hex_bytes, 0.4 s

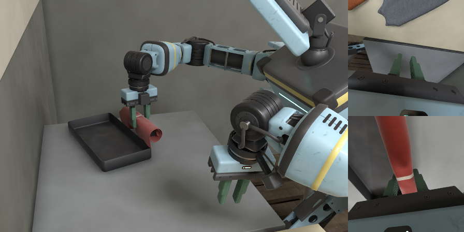R -113 536 1176, 0 100 -2, 86 1 50, 37. L 114 456 640, -13 96 23, -97 -8 -22, 22. Base. Camera 1435, 0 40 92, 100 0 0

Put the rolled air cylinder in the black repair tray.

9087F57F57EF80C7D7C8E800800800800800800CC7800800800
